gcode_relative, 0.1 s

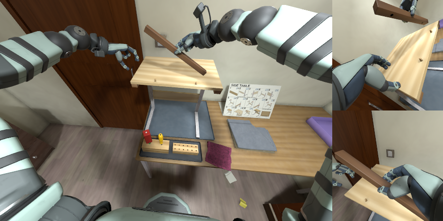R 616 11 649, 2 78 -63, 100 -3 0, 15, tips 14 22 104, 21 50 105, 6 50 105, -9 36 47. L 629 218 581, 16 -37 -91, -76 55 -36, 50, tips 13 -8 104, 20 -71 105, 5 -71 105, -8 -34 55. Base. Head 6 48. Camera 134 9 819, 67 6 -74, 10 -100 0

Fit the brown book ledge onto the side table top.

T1 G91 G1 X-1.1 Y0.8 Z-13.4 A-4.8 B-0.3 C-0.2 S0.7
T2 G91 G1 X-0.3 Y2.4 Z-0.9 A1.2 B-0.6 C-0.2 S49.9
